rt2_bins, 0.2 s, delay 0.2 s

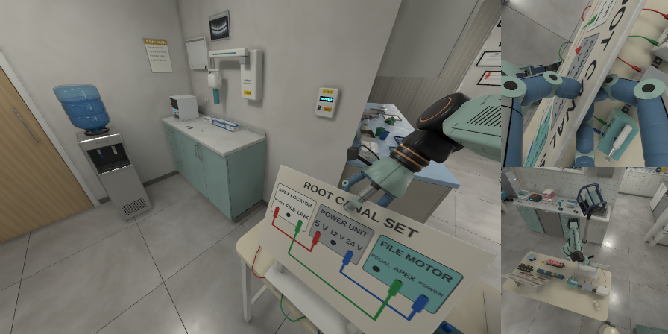R 382 0 1214, -2 48 -87, 72 -60 -35, 1, tips 0 -12 133, 5 4 132, -6 4 132. Base. Camera 63 217 1521, 85 7 -52, 8 -100 0

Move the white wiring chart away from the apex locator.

0 128 125 133 128 128 128 240 128 123 129 133 131 129 123 131 129 128 128 128
